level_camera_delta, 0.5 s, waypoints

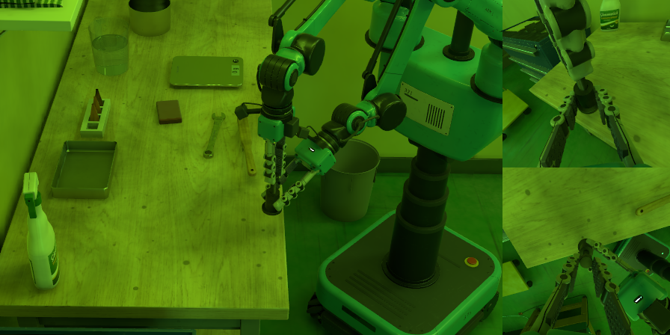R 77 1103 1423, 1 100 0, 49 0 87, 24. L 83 1183 1429, -68 50 -54, -63 0 78, 30. Camera 1275, 1 61 79, 100 -2 0

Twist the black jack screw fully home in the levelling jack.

R501501500501642500496 L500499500499500500491
